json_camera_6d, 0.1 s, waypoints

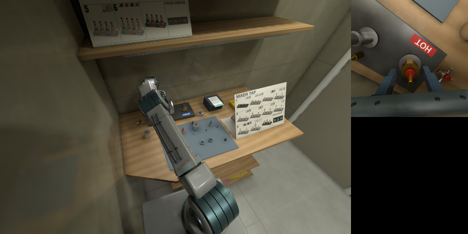R -153 -52 1001, 0 70 71, -55 60 -59, 54. Base. Head -17 46. Camera 772, 0 -70 -72
{"arm": {"position": [-0.153, -0.052, 1.001], "rotation": [0.838, 0.391, -0.380, -0.546, 0.597, -0.588], "gripper": 0.054}, "base": [0.000, 0.000, 0.000], "head": [-0.293, 0.802]}

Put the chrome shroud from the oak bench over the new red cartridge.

{"arm": {"position": [-0.155, -0.080, 0.963], "rotation": [0.839, 0.391, -0.379, -0.545, 0.598, -0.588], "gripper": 0.054}, "base": [0.000, 0.000, 0.001], "head": [-0.293, 0.802]}
